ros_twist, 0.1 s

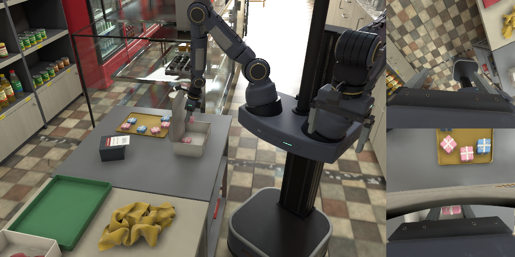R 210 -483 826, 13 -21 -97, -85 -53 0, 45. L 463 323 1209, 0 0 -100, 0 -100 0, 110. Base. Camera 1152 550 1661, -57 -61 -54, -72 70 -3

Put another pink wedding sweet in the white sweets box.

right_twist: {linear: {x: 0.009, y: -0.030, z: -0.140}, angular: {x: 0.00, y: 0.00, z: 0.00}}
right_gripper: {position: 0.043}
left_twist: {linear: {x: 0.000, y: 0.000, z: 0.000}, angular: {x: 0.00, y: 0.00, z: 0.00}}
left_gripper: {position: 0.110}
cmd_vel: {linear: {x: 0.000, y: 0.000}, angular: {z: 0.00}}
